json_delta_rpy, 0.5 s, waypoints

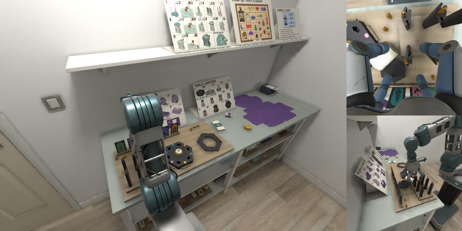R 511 -108 147, -19 -1 -98, 86 49 -17, 89, tips 0 -54 157, 55 0 157, 0 54 157, -54 0 157. Base. Camera 8 107 751, 63 -52 -58, -64 -77 0

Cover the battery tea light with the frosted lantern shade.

{"arm": {"position": {"x": -3.6, "y": -20.7, "z": 46.7}, "rotation": {"roll": 0.2, "pitch": -2.5, "yaw": 0.0}, "thumb": {"thumb_x": 0.0, "thumb_y": 0.2, "thumb_z": 0.1}, "index": {"index_x": -0.4, "index_y": 0.0, "index_z": 0.0}, "middle": {"middle_x": 0.0, "middle_y": 0.0, "middle_z": 0.1}, "ring": {"ring_x": -0.4, "ring_y": 0.0, "ring_z": 0.0}}, "base": {"forward": 0.1, "left": 0.0, "turn_left": 0.0}}
